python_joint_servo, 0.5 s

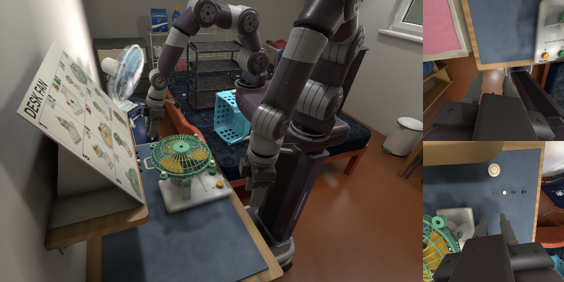R joints -1 26 41 84 5 17 -12, 503 -176 206, 22 3 -97, 13 -99 0, 30. L joints 25 1 37 114 0 28 -43, 319 310 284, -1 0 -100, -31 -95 0, 45. Torso joints 806. Base. Camera 605 650 754, -34 -74 -58, -93 37 6
right.servo_j([-0.016, 0.453, 0.710, 1.465, 0.088, 0.290, -0.202])
right.gripper.move(0.030)
left.servo_j([0.440, 0.021, 0.651, 1.984, 0.000, 0.491, -0.755])
left.gripper.move(0.045)
torso.move(0.806)
base.move(0.000, 0.000, 0.000)

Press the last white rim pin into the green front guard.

right.servo_j([0.018, 0.730, 0.990, 0.918, -0.526, 0.161, 0.715])
left.servo_j([0.440, 0.020, 0.651, 1.986, -0.001, 0.492, -0.754])
base.move(0.000, 0.000, -0.001)
